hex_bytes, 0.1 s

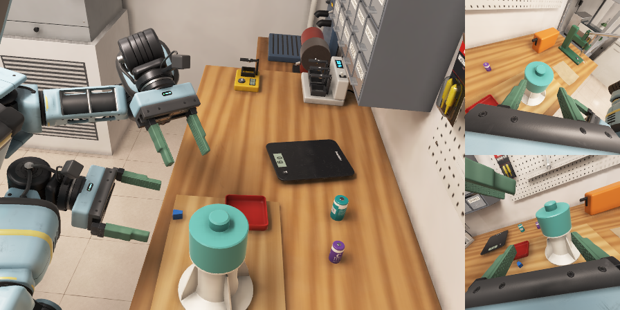R -124 545 534, 97 23 -2, -4 8 -100, 110. L -57 444 574, 44 58 -69, -81 -6 -58, 62. Base. Camera 729, 3 61 79, 100 -5 0

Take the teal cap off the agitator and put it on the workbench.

74A8668A07587EF7D200081780A8F283D7AC8126FA800800800
